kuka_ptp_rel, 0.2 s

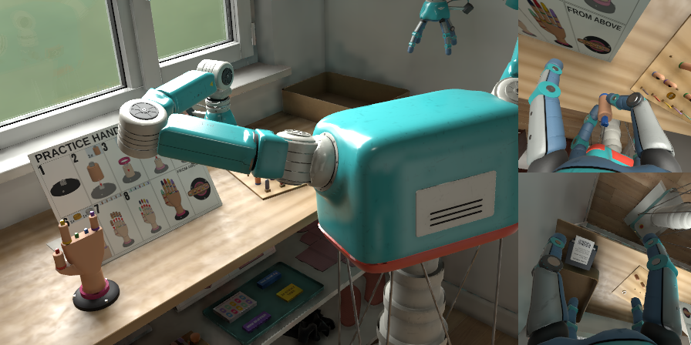R joints 130 78 -93 92 -57 105 131, 438 -324 327, 0 0 -100, 0 100 0, 126, tips 0 -73 123, 72 0 123, 0 72 123, -72 0 123. L joints 87 95 -63 127 -70 93 48, 357 348 166, 0 0 -100, 100 -10 0, 11, tips 0 12 122, 76 0 122, 0 -12 122, -78 0 121. Torso joints 298. Base. Camera -935 692 797, 84 -28 -46, -35 -93 -7

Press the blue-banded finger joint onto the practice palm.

L: PTP_REL {A1 -1.80, A2 10.35, A3 1.23, A4 2.09, A5 2.77, A6 -0.57, A7 -6.42}
L: GRIP(0.0)
L: SET_ring({ring_x 2.7, ring_y 0.0, ring_z 1.1})
